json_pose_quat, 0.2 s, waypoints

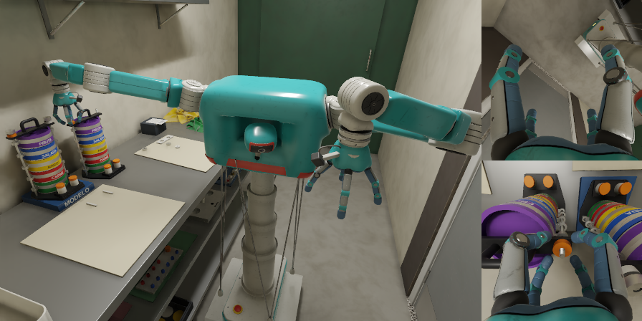R 122 -821 280, 0 0 -100, 69 -72 0, 42, tips 0 -28 123, 27 0 123, 0 27 123, -28 0 123. L 408 278 340, 0 0 -100, 0 -100 0, 126, tips 0 73 123, 73 0 123, 0 -73 123, -73 0 123. Base. Camera 959 226 696, -83 -28 -47, -32 95 0
{"right": {"position": [0.122, -0.821, 0.280], "rotation": [0.000, 0.929, 0.371, -0.001], "gripper": 0.042, "thumb": [0.000, -0.028, 0.123], "index": [0.027, 0.000, 0.123], "middle": [0.000, 0.027, 0.123], "ring": [-0.028, 0.000, 0.123]}, "left": {"position": [0.408, 0.278, 0.340], "rotation": [0.000, 1.000, -0.001, -0.001], "gripper": 0.126, "thumb": [0.000, 0.073, 0.123], "index": [0.073, 0.000, 0.123], "middle": [0.000, -0.073, 0.123], "ring": [-0.073, 0.000, 0.123]}, "base": [0.000, 0.000, 0.000]}

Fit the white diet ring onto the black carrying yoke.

{"right": {"position": [0.122, -0.821, 0.320], "gripper": 0.041, "thumb": [0.000, -0.027, 0.124], "middle": [0.000, 0.028, 0.123], "ring": [-0.027, 0.000, 0.123]}, "left": {"rotation": [0.000, 1.000, 0.000, 0.000]}}
